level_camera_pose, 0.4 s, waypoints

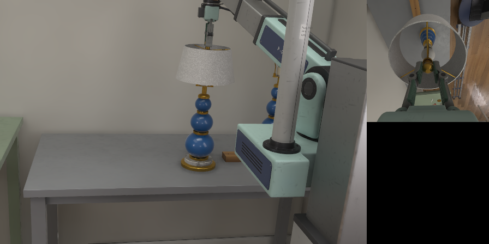R 108 188 1714, 0 100 0, 8 0 -100, 24. Base. Camera 1412, 2 29 96, 100 -7 0
R527547678500600500508500400024 B500500500

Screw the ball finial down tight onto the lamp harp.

R527547679500600500417499445000
